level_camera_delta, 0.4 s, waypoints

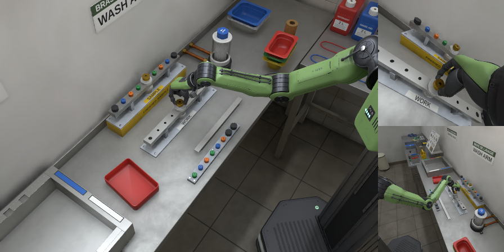R -22 1085 980, 0 100 0, -83 0 56, 10, tips 5 29 125, 27 62 126, 6 45 69, -10 42 61. Base. Camera 1183, 1 79 62, 100 -1 0

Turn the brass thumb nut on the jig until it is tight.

R500500500500500499490t515514495i491488495m500500499r500500500 B500500500
